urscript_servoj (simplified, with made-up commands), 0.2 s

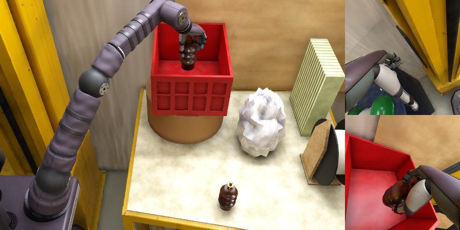R joints 8 29 -35 40 -1 65 1, 577 -657 1238, 1 -1 -100, 78 -63 2, 60, tips 14 4 141, 21 80 141, 4 79 141, -12 71 136, -28 74 121. L joints -13 -22 17 81 -27 93 16, 326 290 1435, 0 0 -100, -100 0 0, 114, tips 15 24 137, 21 -109 141, 4 -109 141, -13 -110 136, -28 -111 118. Torso joints 508. Camera -610 -599 2116, 68 0 -73, 1 -100 1
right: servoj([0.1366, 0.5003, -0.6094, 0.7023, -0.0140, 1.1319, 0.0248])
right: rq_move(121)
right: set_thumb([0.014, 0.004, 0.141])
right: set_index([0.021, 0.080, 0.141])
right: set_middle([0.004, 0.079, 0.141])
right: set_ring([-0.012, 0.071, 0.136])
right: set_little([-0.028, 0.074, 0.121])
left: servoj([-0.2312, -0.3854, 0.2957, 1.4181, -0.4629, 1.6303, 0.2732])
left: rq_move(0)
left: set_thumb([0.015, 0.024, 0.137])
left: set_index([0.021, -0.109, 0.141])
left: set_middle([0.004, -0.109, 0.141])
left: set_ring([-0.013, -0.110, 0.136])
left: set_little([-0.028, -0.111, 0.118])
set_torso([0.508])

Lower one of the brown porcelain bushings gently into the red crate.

right: servoj([0.1556, 0.6072, -0.6438, 0.7075, 0.0255, 1.0460, 0.0830])
right: rq_move(154)
right: set_thumb([0.015, 0.047, 0.131])
right: set_index([0.020, 0.052, 0.133])
right: set_middle([0.004, 0.062, 0.137])
right: set_ring([-0.012, 0.068, 0.136])
right: set_little([-0.028, 0.073, 0.121])
left: servoj([-0.2312, -0.3877, 0.2948, 1.4215, -0.4621, 1.6290, 0.2728])
